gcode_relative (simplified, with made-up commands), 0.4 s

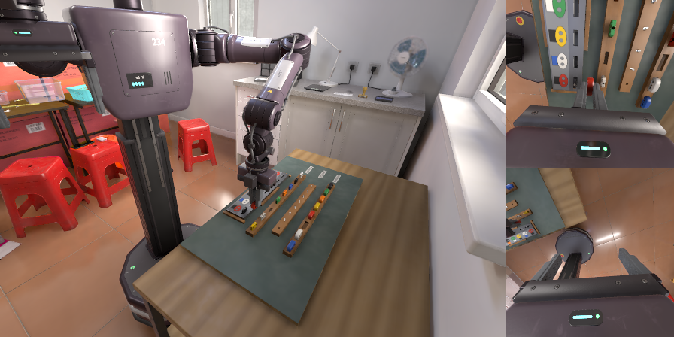R 373 -240 423, 0 0 -100, 0 -100 0, 110. L 426 154 80, 0 0 -100, 97 26 0, 11. Base. Camera 841 -242 536, -64 58 -50, 66 75 3

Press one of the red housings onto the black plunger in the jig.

T1 G91 G1 X-0.2 Y-0.3 Z0.0
T2 G91 G1 X-25.8 Y-15.9 Z-6.5 A0.0 B0.0 C0.0 S0.0
